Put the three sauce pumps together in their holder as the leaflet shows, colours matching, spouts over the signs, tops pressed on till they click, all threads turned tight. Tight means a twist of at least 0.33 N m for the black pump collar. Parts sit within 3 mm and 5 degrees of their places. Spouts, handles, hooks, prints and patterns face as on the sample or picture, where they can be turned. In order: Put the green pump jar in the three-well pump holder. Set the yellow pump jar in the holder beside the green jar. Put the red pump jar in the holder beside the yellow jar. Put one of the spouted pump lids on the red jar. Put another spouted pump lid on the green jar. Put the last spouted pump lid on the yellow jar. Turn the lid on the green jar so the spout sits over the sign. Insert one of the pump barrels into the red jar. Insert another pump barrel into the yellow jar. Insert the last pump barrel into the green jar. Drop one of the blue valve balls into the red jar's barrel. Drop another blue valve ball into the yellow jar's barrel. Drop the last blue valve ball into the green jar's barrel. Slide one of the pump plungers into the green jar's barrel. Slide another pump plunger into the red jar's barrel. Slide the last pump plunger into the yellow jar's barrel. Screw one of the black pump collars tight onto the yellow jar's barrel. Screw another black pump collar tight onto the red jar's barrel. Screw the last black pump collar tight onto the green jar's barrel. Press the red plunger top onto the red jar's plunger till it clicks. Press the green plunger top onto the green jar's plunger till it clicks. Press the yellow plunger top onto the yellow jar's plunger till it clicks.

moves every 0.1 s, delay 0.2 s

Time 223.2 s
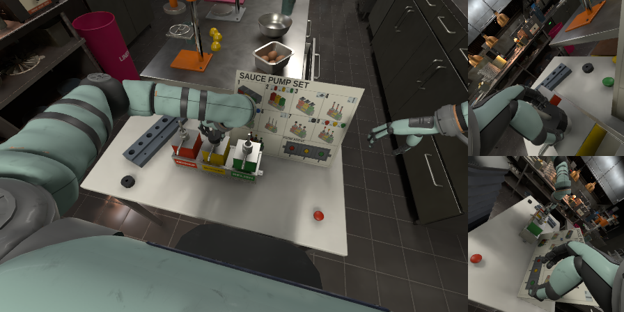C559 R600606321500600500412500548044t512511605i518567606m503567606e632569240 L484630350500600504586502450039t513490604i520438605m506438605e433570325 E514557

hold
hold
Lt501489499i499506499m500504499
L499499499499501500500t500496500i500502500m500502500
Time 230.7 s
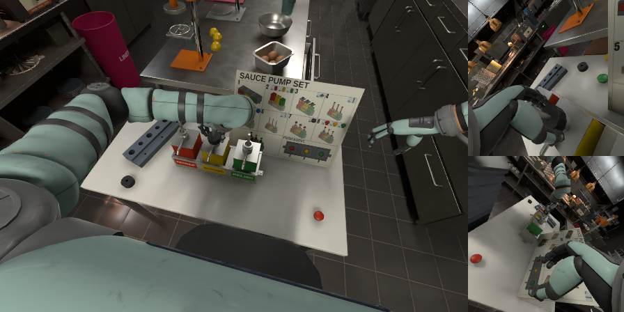C559 R600606320500600500412500548044t512511605i518567606m503567606e632569240 L484630349500600500588500453049t513492605i520430606m506430606e434571325 E514557

L499497499500449499500
L499497499500449499500
L499498498499449500500
L499499498500449500500
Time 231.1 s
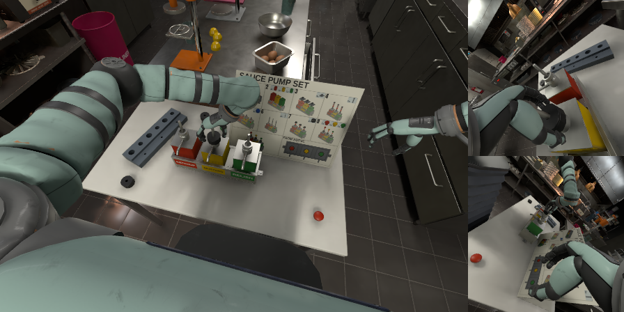C559 R600606320500600500412500548044t512511605i518567606m503567606e632569240 L484630349500600500597500526055t512494605i520427606m506427606e444561328 E514557

L499499499500450500500
L498499499500450499500
L498499499500449499500
L499498499500450499500
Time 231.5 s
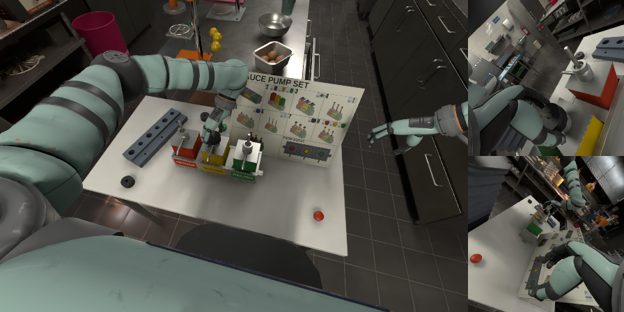C559 R600606320500600500412500548044t512511605i518567606m503567606e632569240 L484630349499600500550500587055t512494605i520427606m506427606e445559328 E514557

L499499499500450499500e463510493
L498499499500449499500
L498499499500449500500
L499498499500450500500
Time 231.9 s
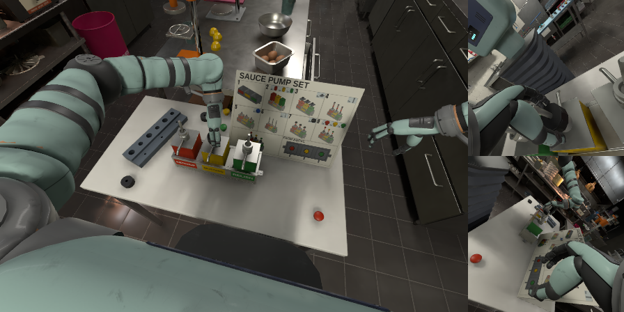C559 R600606320500600500412500548044t512511605i518567606m503567606e632569240 L485630349500600500474500596055t513494605i520427606m506427606e431561327 E514557

L499499499501450499500
L499499499501449499500e466487486
L499499498501451499500
L499498498501458499500
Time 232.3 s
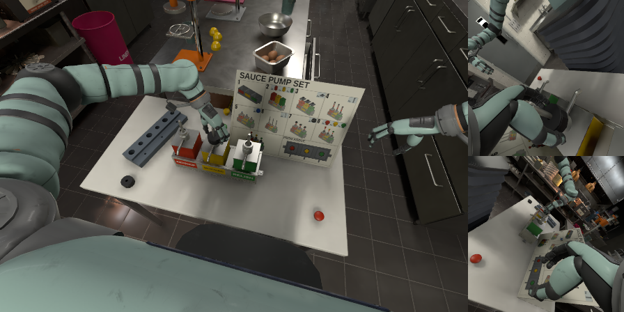C559 R600606320500600500412500548044t512511605i518567606m503567606e632568240 L485630349499600500413499549055t513494605i520427606m506427606e413560321 E514557

L500498498501466500500
L500499499501469500500
L500499497500470499500e498490499
L501498497499470499500e488515492
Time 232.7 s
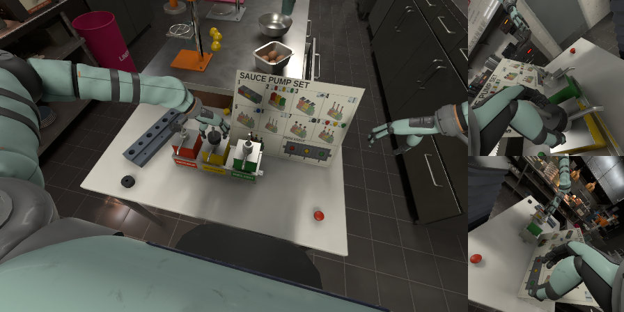C559 R600606320500600500412500548044t512511605i518567606m503567606e632569240 L484630350499600500401499486055t513494605i520427606m506427606e406551318 E514557

L500498499500469500500
L498498500501464500500
L499499500501456500500
L500499500501450500500
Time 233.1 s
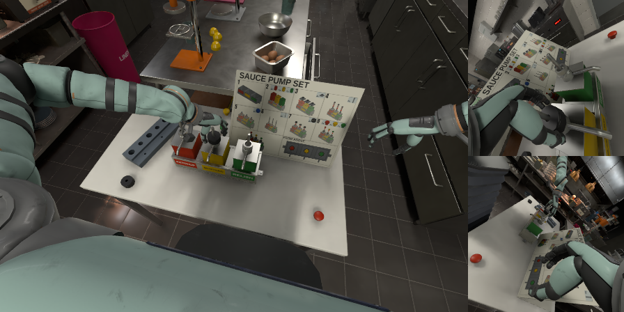C559 R600606320500600500412500548044t512511605i518567606m503567606e632569240 L484630349499600499418499443055t513494605i520427606m506427606e402553315 E514557

L500498500501448500500
L500498500501448500500
L499499499501449500500
L499499499500454501500
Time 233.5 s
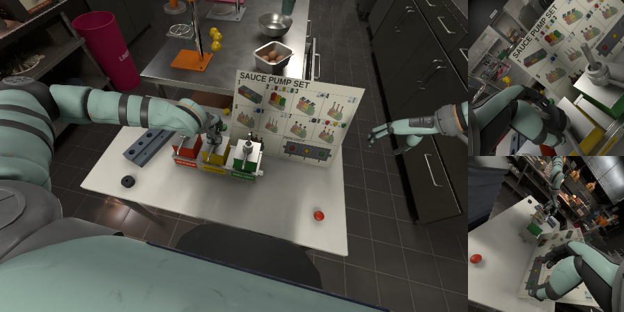C559 R600606321500600500412500548044t512511605i518567606m503567606e632569240 L484630350500600499477499403055t513494605i520427606m506427606e407565317 E514557

L500499499500464501500e532504512
L499499498500476501500
L499498499500489501500
hold
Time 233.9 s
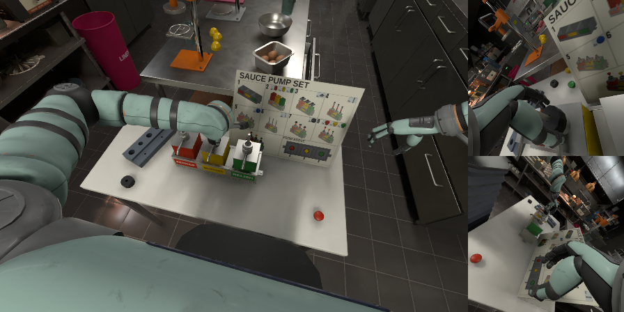C559 R600606320500600500412500548044t512511605i518567606m503567606e632569240 L484630350501600500543500410055t513494605i520427606m506427606e421570322 E514557

hold
hold
hold
L499499499
L498500499
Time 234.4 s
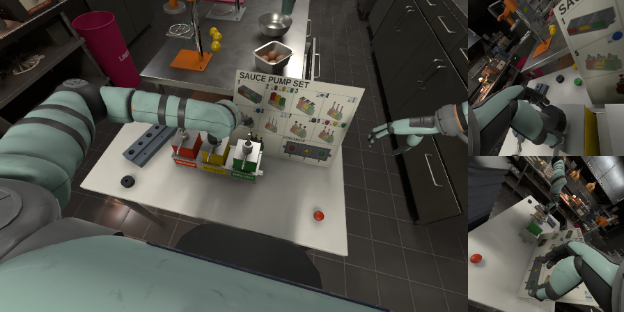C559 R600606320500600500412500548044t512511605i518567606m503567606e632568240 L484630350500600500551500414055t513494605i520427606m506427606e424570323 E514557

hold
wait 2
Lt500497500i500503500m500505500
hold
L499499499t500497500i500503500m500505500
